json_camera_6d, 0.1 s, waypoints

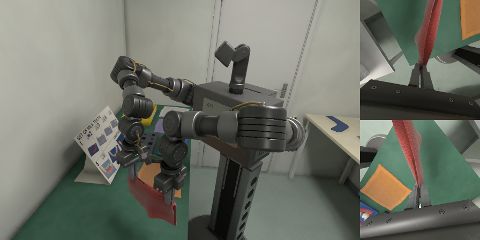R -182 215 831, -5 90 42, -63 30 -72, 6. L -36 272 729, -6 90 43, 63 -30 72, 5. Base. Camera 1588, 6 -90 -43
{"right": {"position": [-0.182, 0.215, 0.831], "rotation": [0.779, 0.302, -0.550, -0.625, 0.300, -0.721], "gripper": 0.006}, "left": {"position": [-0.036, 0.272, 0.729], "rotation": [-0.774, -0.315, 0.549, 0.629, -0.296, 0.718], "gripper": 0.005}, "base": [0.000, 0.000, 0.000]}

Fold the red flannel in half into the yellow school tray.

{"right": {"position": [-0.184, 0.215, 0.828], "rotation": [0.795, 0.297, -0.529, -0.604, 0.305, -0.736], "gripper": 0.004}, "left": {"position": [-0.034, 0.272, 0.730], "rotation": [-0.789, -0.304, 0.534, 0.611, -0.304, 0.731], "gripper": 0.000}, "base": [0.001, 0.000, 0.000]}
